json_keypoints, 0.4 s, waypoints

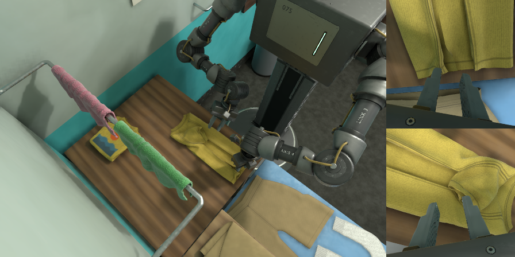R 405 -100 842, 52 -6 -85, 52 -77 37, 33. L 463 103 820, 10 0 -99, -93 37 -10, 26. Base. Camera 854 218 1882, -32 -33 -89, -68 73 -2
{"right": {"points": [342.2, -92.6, 944.4, 391.0, -79.9, 832.3, 418.5, -120.7, 852.2]}, "left": {"points": [450.3, 103.5, 939.8, 441.1, 111.4, 818.2, 484.1, 94.4, 822.7]}, "base": [0.0, 0.0, 0.000]}

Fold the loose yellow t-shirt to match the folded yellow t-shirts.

{"right": {"points": [336.0, -65.4, 948.2, 387.9, -46.4, 838.4, 408.4, -93.2, 852.8]}, "left": {"points": [470.1, 110.3, 941.2, 463.1, 121.3, 819.6, 494.2, 87.0, 823.6]}}
